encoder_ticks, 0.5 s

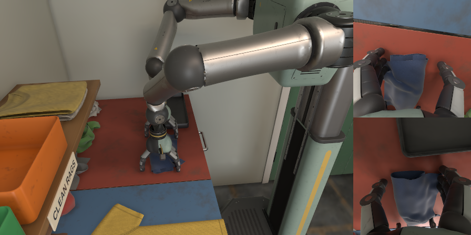R joints 88 25 -125 95 -54 -5 -19, 490 -146 821, 0 1 -100, -100 3 0, 112, tips 0 -66 146, 23 64 147, 0 64 147, -23 65 147. L joints 88 11 -125 88 -54 -2 -10, 501 63 820, 2 1 -100, 100 6 2, 114, tips 0 67 145, 23 -66 147, 0 -65 147, -23 -65 147. Torso joints 815. Base. Camera 477 799 1511, -5 -84 -54, -100 8 -3
3044,2331,630,3129,1433,1989,1831,112,0,-66,146,23,64,147,0,64,147,-23,65,147,3044,2174,624,3044,1429,2022,1939,114,0,67,145,23,-66,147,0,-65,147,-23,-65,147,815,0,0,2048

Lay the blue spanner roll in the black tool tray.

3042,2331,630,3126,1435,1989,1830,114,0,-67,144,23,65,147,0,65,147,-23,66,147,3040,2172,623,3039,1431,2020,1937,114,0,67,145,23,-65,147,0,-65,147,-23,-65,147,815,0,0,2048
